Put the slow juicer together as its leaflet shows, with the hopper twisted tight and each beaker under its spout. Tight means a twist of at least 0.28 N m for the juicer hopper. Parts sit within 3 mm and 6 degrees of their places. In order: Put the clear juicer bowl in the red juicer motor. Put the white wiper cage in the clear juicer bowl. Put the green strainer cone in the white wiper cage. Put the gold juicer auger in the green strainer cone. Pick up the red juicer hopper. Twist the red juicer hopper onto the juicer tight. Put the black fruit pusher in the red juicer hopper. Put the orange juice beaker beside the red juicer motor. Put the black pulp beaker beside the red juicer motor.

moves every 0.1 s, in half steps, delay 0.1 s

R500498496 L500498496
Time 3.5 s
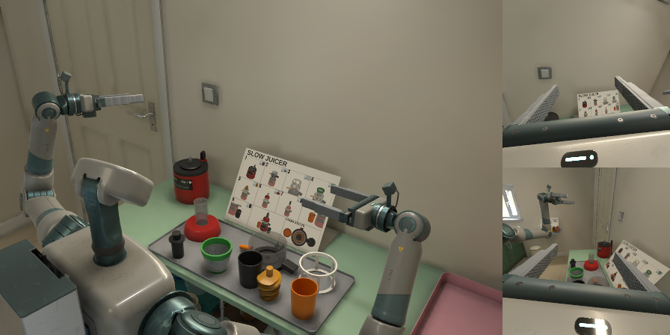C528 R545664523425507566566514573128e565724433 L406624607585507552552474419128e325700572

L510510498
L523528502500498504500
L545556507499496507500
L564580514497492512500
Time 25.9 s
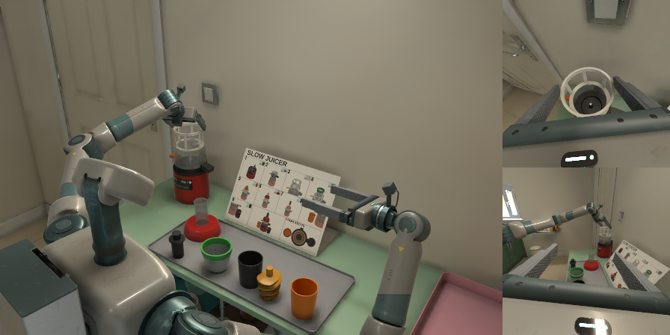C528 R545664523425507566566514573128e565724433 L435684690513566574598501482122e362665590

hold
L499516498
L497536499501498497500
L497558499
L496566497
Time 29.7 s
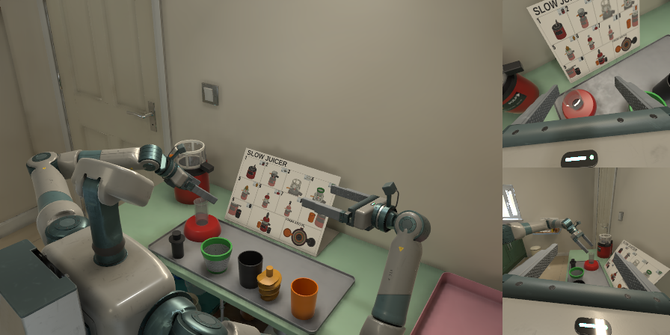C528 R545664523425507566566514573128e565724433 L460716608562570535549501413128e334676580

L531554370497540504500e516512510
L531554370497540504500e522512514
L529552378497538504500
L526548391499534503500
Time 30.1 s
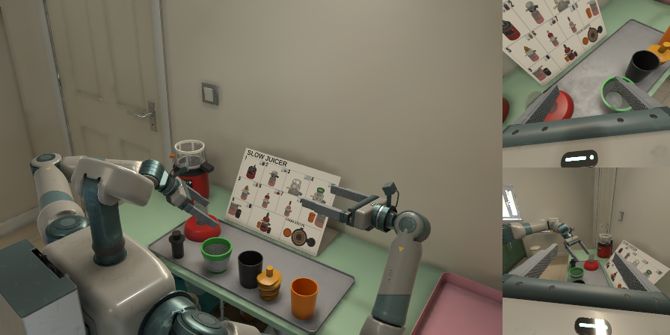C528 R545664523425507566566514573128e565724433 L465725586567572519527501404128e336678581

L518538412498526501500
L512528432498520501500
L508516456498512501500
L504508476
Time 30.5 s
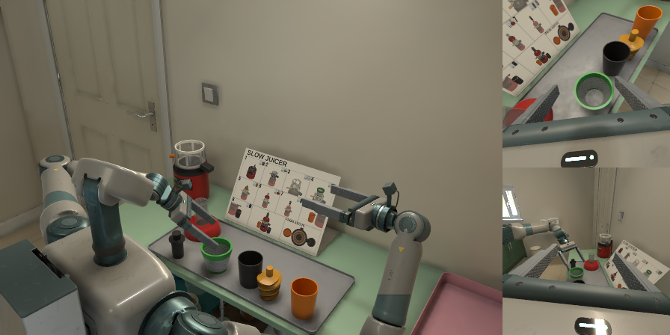C528 R545664523425507566566514573128e565724433 L469732570568573507510500400128e340681583

L502502490500504500500
hold
hold
hold
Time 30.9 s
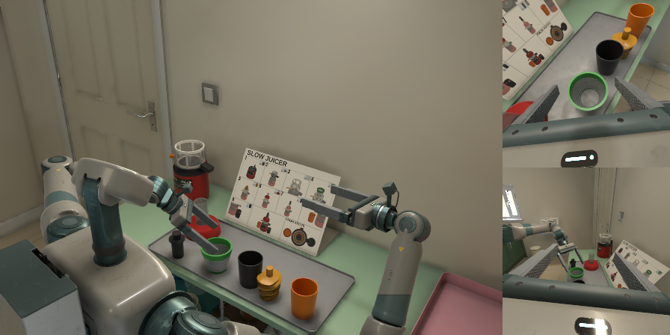C528 R545664523425507566566514573128e565724433 L470734567568573504507500400128e341681583

hold
hold
hold
L497500499
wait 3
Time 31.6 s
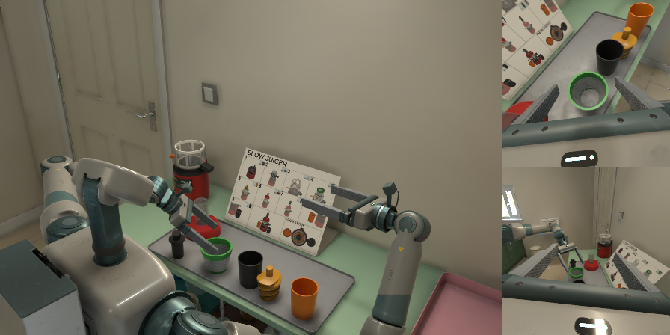C528 R545664523425507566566514573128e565724433 L470734567569573504506500400128e341681583

L508510498
L514522498500498500500
L517532499
L513534498
L505530497
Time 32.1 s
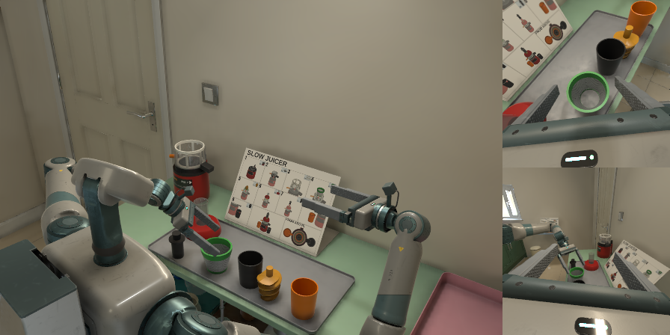C528 R545664523425507566566514573128e565724433 L472737567568573505507500400128e343683584

L501522497
hold
L499504498
hold
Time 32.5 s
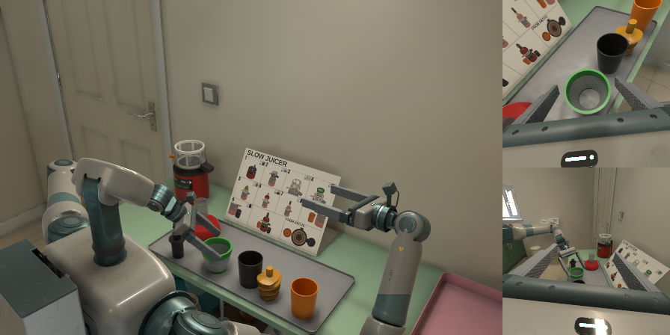C528 R545664523425507566566514573128e565724433 L472742567568573505507500400128e344685584

L501500497500500500466
hold
hold
L499498498
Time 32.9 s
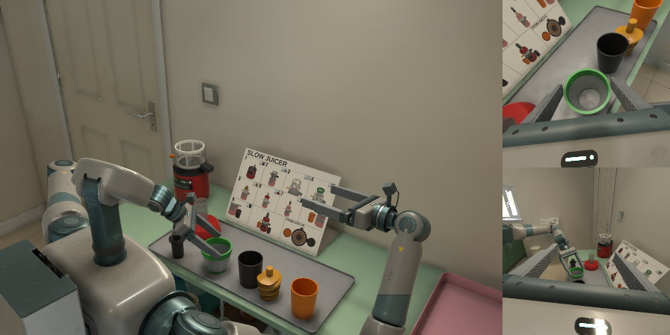C528 R545664523425507566566514573128e565724433 L472742567568573505507500400106e344685585

L499494498
L497474499502498499500
L497446504502494499500e501478502
L494414520500488500500e498462501
L490392540500480500500e496454500
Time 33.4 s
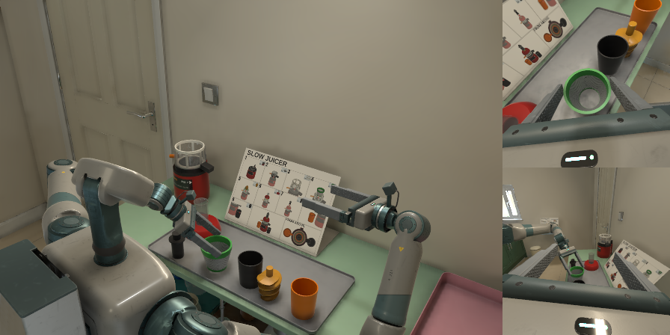C528 R545664523425507566566514573128e565724433 L472739568569573506509500400106e344684584

L486386564500474500500e491456495
L480388580500470500500e488458494
L478396594502470499500
L475402602502470499500
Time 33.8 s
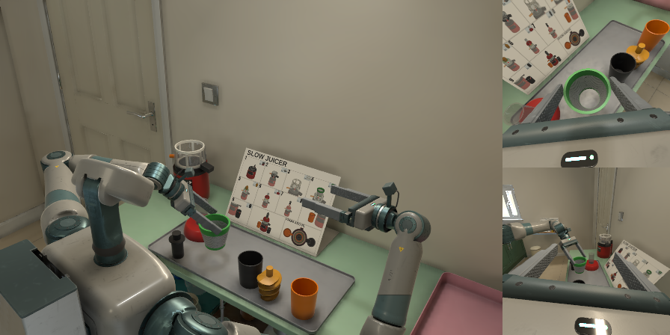C528 R545664523425507566566514573128e565724433 L470720577567573515522500402106e342676584

L474410608502470499500
L471414611500470500500
L468420615500470500500
L467422617502468499500
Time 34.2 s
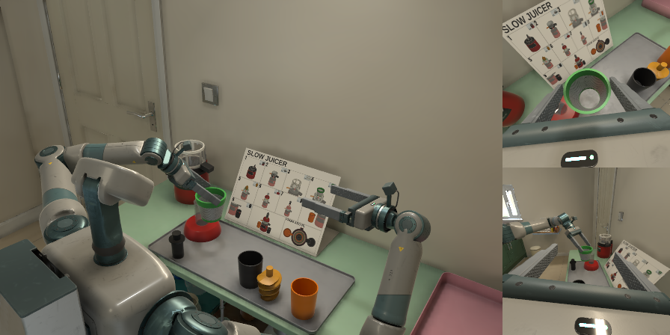C528 R545664523425507566566514573128e565724433 L466705596563573526539500408106e340672583

L466428620502468499500e512476503
L466430620503466501500
L465436623503466501500
L463438624502466499500
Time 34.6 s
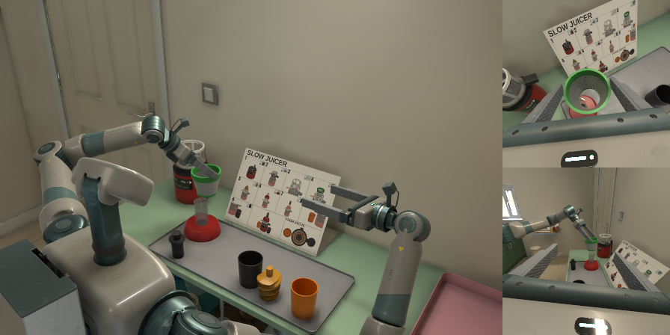C528 R545664523425507566566514573128e565724433 L460693617557573537555499417106e341668583

L461442627502466499500
L459446628502464499500
L459454628503462501500
L457458629503460501500e544474513
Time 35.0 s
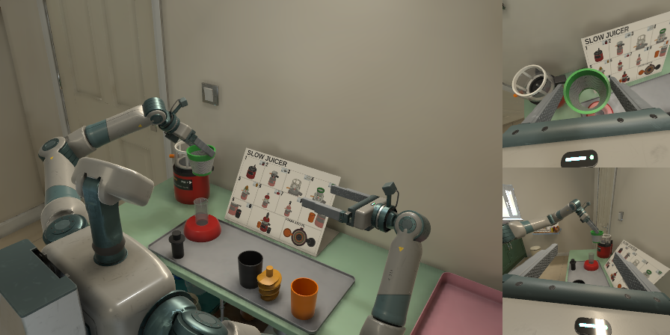C528 R545664523425507566566514573128e565724433 L454683639549573548570499429106e345665584

L456464631503460501500
L452470633503460501500
L452480633503458501500
L451490630503458501500
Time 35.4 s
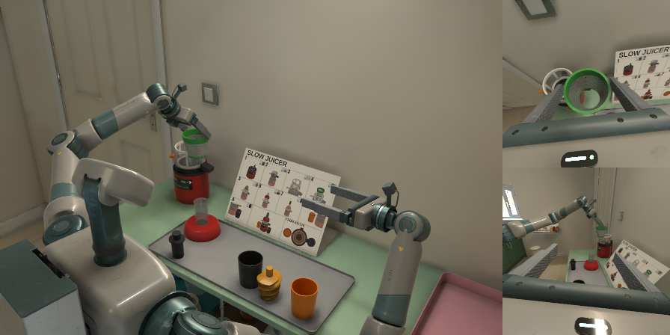C528 R545664523425507566566514573128e565724433 L446677662536573558585500447106e352661587

L454500619503460501500
L458506604504464500500
L469510579504472500500
L477510555504480500500
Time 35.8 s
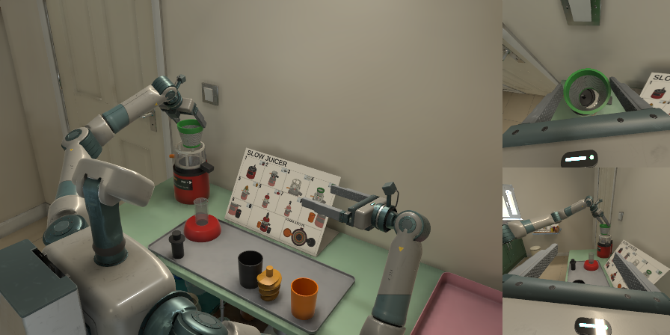C528 R545664523425507566566514573128e565724433 L438677683522573564595500468106e363659589

L487506528
hold
L498498501500498500500
hold
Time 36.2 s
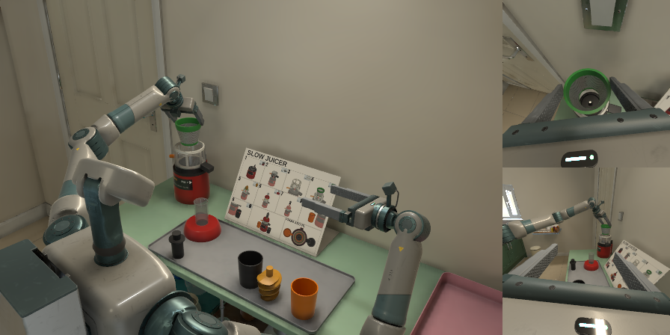C528 R545664523425507566566514573128e565724433 L435678691516572567597500476106e367659590

hold
hold
L500512496
L500530496
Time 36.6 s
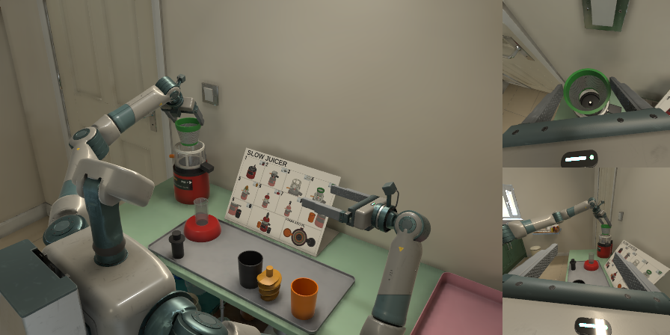C528 R545664523425507566566514573128e565724433 L435679691516573567597500477106e367659590

L500550496
L498560496
L498562496
L500562496e489524501
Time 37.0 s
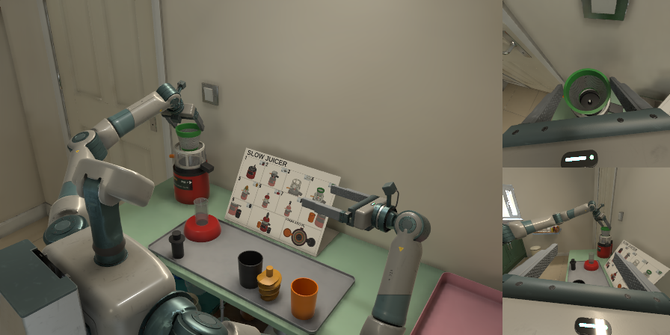C528 R545664523425507566566514573128e565724433 L435686691516573567597500477106e365663590

L500560496
L500554496
L500544496
L500532496
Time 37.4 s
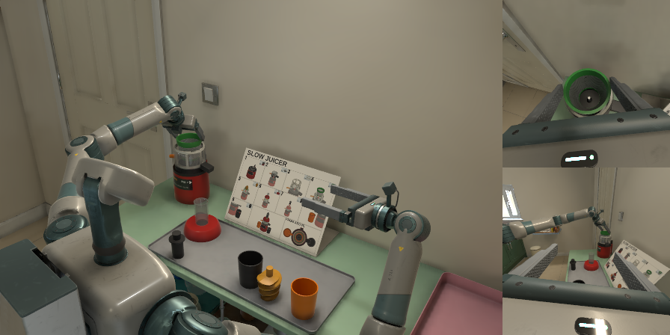C528 R545664523425507566566514573128e565724433 L435697691516573567597500477106e362667590

hold
L498504496
hold
L501498497
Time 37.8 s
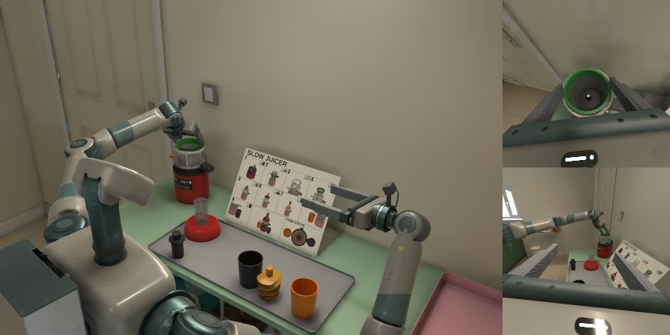C528 R545664523425507566566514573128e565724433 L435701690516573567597500477106e361669590

hold
hold
L501498497500500500516
hold
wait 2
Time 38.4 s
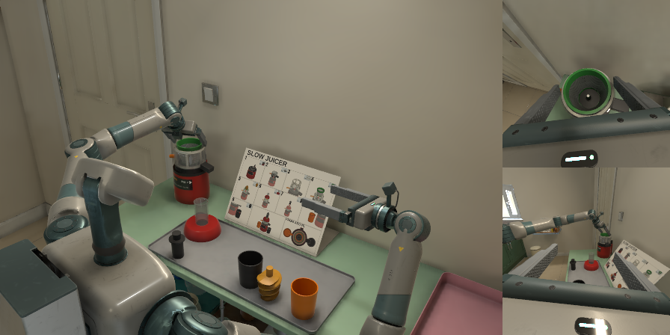C528 R545664523425507566566514573128e565724433 L435702691516573567597500477122e362669590

L497484495
L498464490
L507450468502506499500
L524450433502516499500
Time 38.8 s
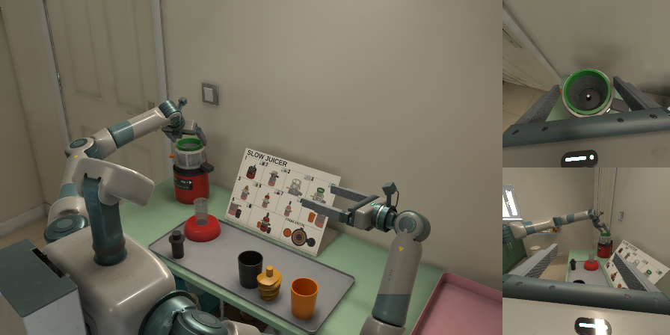C528 R545664523425507566566514573128e565724433 L435700690516573567597500477122e362668590

L542464401502524499500
L553480382502530499500
L560496374502532499500e464504490
L564506373502532499500e469502490
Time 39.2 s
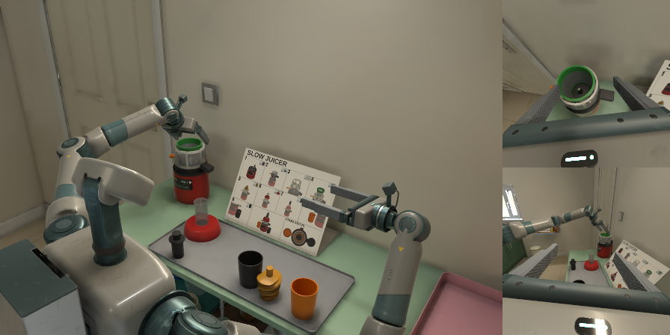C528 R545664523425507566566514574128e565724433 L441693677524572566594500466122e355667588

L564512373502530499500
L564516373500530500500
L566518373500530500495
L566520373499530498500
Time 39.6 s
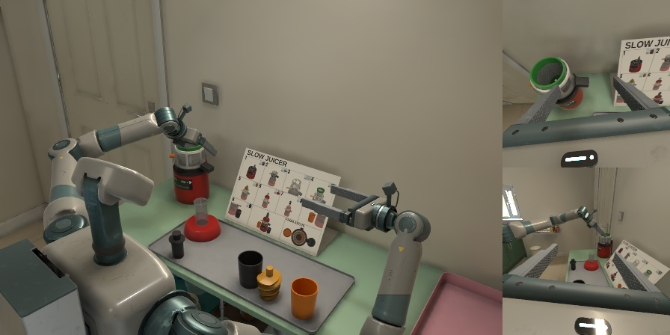C528 R545664523425507566566514573128e565724433 L451695655535570562586501450122e350668587

L566522373499528498485
L566524373499526498500e513502505
L566526373499526498491e519500507
L564526374502526499500
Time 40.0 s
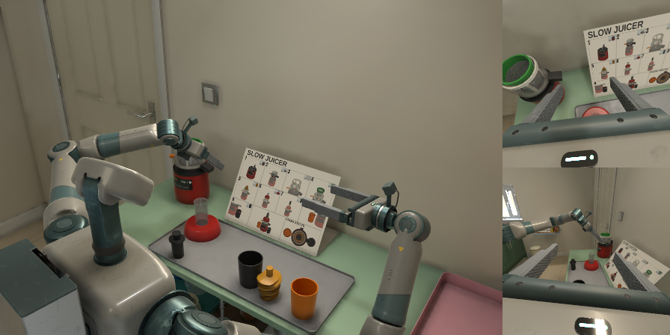C528 R545664523425507566566514574128e565724433 L463699634545570555577500436107e350669587

L565526376502526499490
L565528376499526498500
L563530377499524498490e544508514
L563528377499524498500e553504515
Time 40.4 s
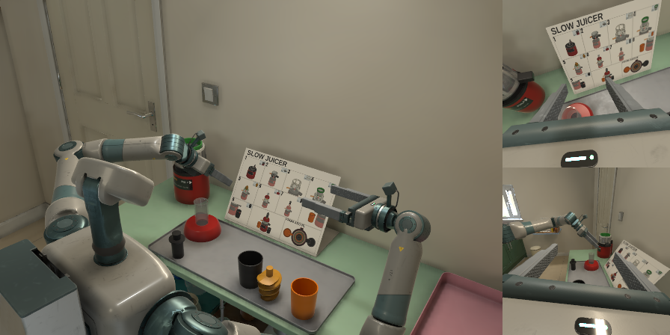C528 R545664523425507566566514573128e565724433 L474704613553569549567501426088e354670588

L563530377501524497490e562508515
L563530377501524497500e571512515
L562534378500524500490e576510515
L562532378500522500500
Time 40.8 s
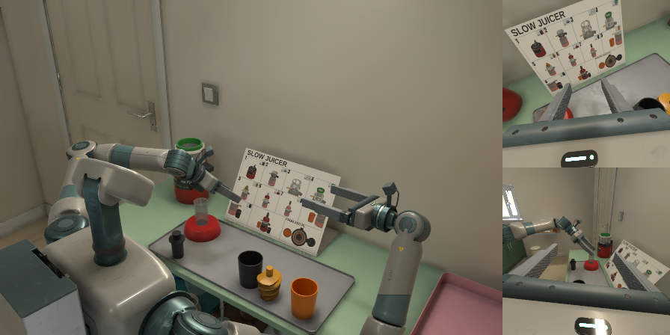C528 R545664523425507566566514573128e565724433 L485709593561568541556501417068e364671591

L560534379499522498500
L562534378499522498500
L560536379501522497500e598524507
L560536379501522497500e605524501
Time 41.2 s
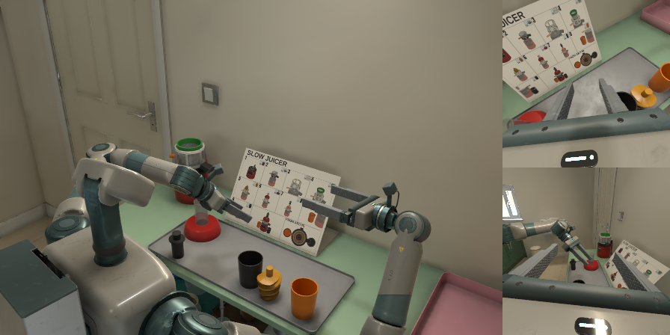C528 R545664523425507566566514573128e565724433 L496715572566568533545500411058e379674593

L560536379501522497500e605526497
L558540380499522498500e607532492
L555536388499522498500e603532484
L549534397499520498500e592534483
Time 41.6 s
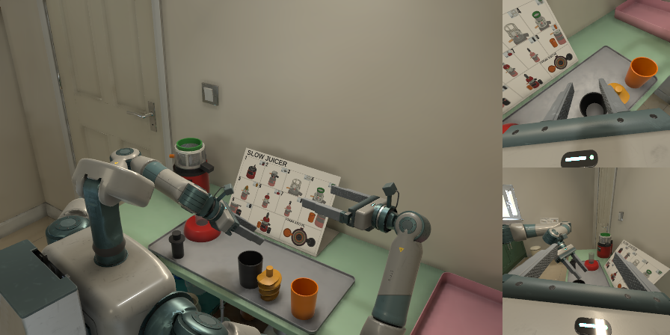C528 R545664523425507566566514573128e565724433 L506722552570567525533500406058e397679593

L538528416499516498500e576530482
L527522436499512498500e557524484
L517512461
L508504479500504500500
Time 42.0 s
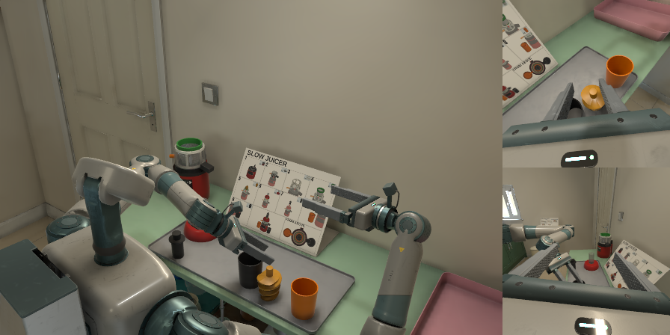C528 R545664523425507566566514573128e565724433 L514727536573566518523500403058e412683590

hold
hold
L497498499
hold
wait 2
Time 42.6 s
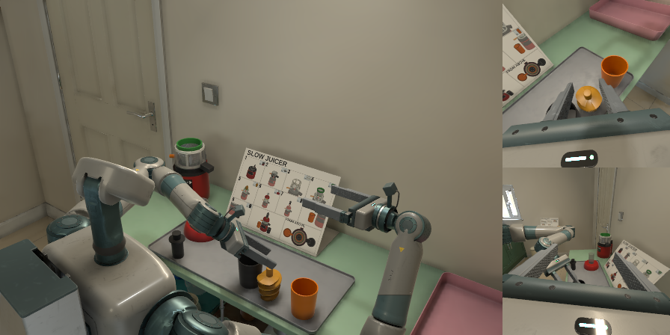C528 R545664523425507566566514573128e565724433 L515728534573566516522500402058e414684589

hold
L496500500
hold
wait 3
L502514499
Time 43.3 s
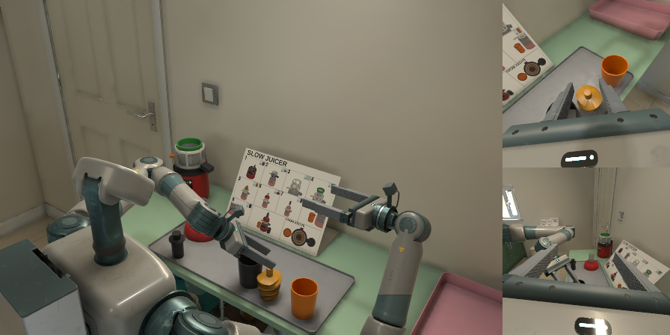C528 R545664523425507566566514573128e565724433 L515728534573566516522500402058e414684589

L505530502
L510546502502500499500
L510552502
L509546500e499538498
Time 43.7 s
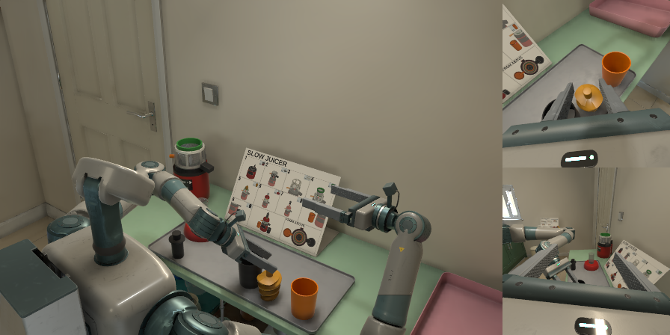C528 R545664523425507566566514573128e565724433 L516734534573566517522500402058e414688589

L505536502e497524499
L503520501
hold
hold
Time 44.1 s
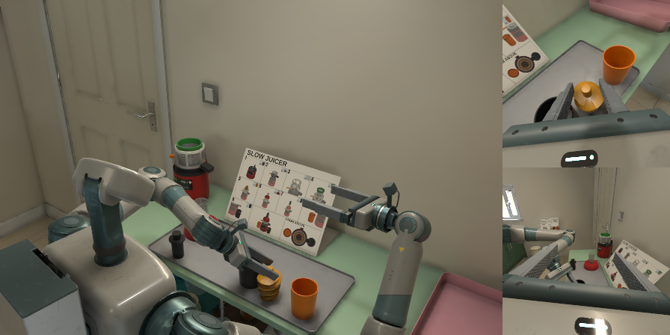C528 R545664523425507566566514573128e565724433 L517740535573566517522501402058e414693588

L497498499500500500460
L497498499500500500460
L497498499500500500466
hold
